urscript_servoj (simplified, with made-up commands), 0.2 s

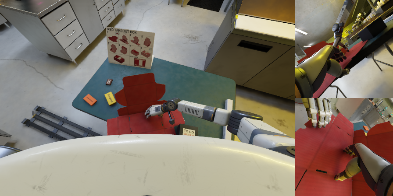R joints 32 31 -81 81 78 -35 -58, 379 -51 766, 1 2 -100, -1 100 2, 91, tips 15 -7 124, 21 99 126, 4 99 125, -12 99 122, -28 99 105. L joints -32 12 -29 73 -11 43 1, 210 20 759, 56 -46 -70, -54 44 -72, 33, tips 16 -22 124, 21 -70 125, 4 -69 125, -12 -71 122, -28 -72 109. Torso joints 870. Base. Head 0 62. Camera 112 -1 1563, 47 0 -88, 0 -100 0
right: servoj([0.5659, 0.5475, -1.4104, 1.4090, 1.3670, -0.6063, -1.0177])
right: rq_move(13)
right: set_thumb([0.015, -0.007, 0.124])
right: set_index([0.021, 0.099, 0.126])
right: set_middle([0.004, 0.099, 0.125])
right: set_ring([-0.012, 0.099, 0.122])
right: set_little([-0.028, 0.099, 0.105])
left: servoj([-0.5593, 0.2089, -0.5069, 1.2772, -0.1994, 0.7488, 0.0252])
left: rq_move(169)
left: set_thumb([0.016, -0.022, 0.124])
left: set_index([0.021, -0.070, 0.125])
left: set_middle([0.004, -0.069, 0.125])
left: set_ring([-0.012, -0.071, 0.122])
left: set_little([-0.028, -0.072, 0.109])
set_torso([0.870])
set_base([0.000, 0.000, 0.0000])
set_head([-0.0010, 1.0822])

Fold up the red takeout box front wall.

right: servoj([0.5615, 0.5294, -1.4177, 1.3641, 1.3749, -0.6126, -1.0372])
right: rq_move(54)
right: set_thumb([0.014, 0.003, 0.125])
right: set_index([0.022, 0.099, 0.126])
right: set_middle([0.005, 0.096, 0.127])
right: set_little([-0.028, 0.100, 0.105])
left: servoj([-0.6215, 0.2600, -0.5188, 1.5471, -0.2124, 0.3724, 0.0621])
left: rq_move(203)
left: set_thumb([0.015, -0.024, 0.124])
left: set_little([-0.027, -0.072, 0.109])
set_torso([0.869])
set_base([0.000, 0.000, 0.0003])
